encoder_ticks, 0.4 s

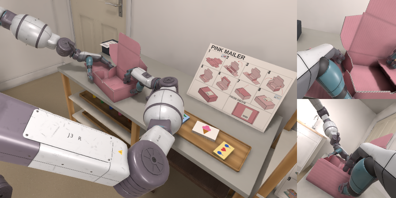R joints 74 39 -53 78 134 -58 -84, 765 -69 73, 4 66 -75, 6 75 66, 37, tips 22 20 154, 30 77 154, 6 78 154. L joints 105 55 -108 95 136 -5 3, 772 148 35, -5 -76 -64, -100 7 0, 119, tips 21 18 148, 28 -137 150, 7 -132 153. Torso joints 418. Base. Camera 135 -665 641, 64 47 -60, 64 -76 9
2891,2488,1447,2936,3573,1392,1087,37,22,20,154,30,77,154,6,78,154,3245,2673,818,3129,3595,1988,2083,119,21,18,148,28,-137,150,7,-132,153,418,0,0,2048

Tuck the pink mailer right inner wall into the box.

2890,2486,1448,2935,3574,1392,1083,34,21,22,154,30,77,154,6,77,154,3241,2671,823,3127,3595,1981,2080,119,21,22,147,31,-137,149,6,-141,150,417,0,0,2048
